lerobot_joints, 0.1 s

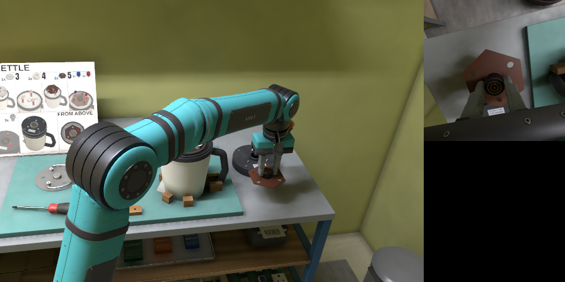R joints 75 15 88 0 77 -52, 250 -716 99, 0 1 -100, 40 92 0, 32. Base. Camera -412 10 811, 67 -51 -54, -57 -82 7
{"j1.pos": 75.2, "j2.pos": 14.6, "j3.pos": 88.3, "j4.pos": 0.0, "j5.pos": 77.3, "j6.pos": -51.9, "grip.pos": 29, "forward.pos": 0.0, "left.pos": 0.0, "turn_left.pos": 0.0}

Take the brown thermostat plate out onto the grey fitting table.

{"j1.pos": 75.8, "j2.pos": 16.1, "j3.pos": 91.7, "j4.pos": 0.0, "j5.pos": 72.0, "j6.pos": -52.5, "grip.pos": 0, "forward.pos": 0.0, "left.pos": -0.1, "turn_left.pos": 0.0}
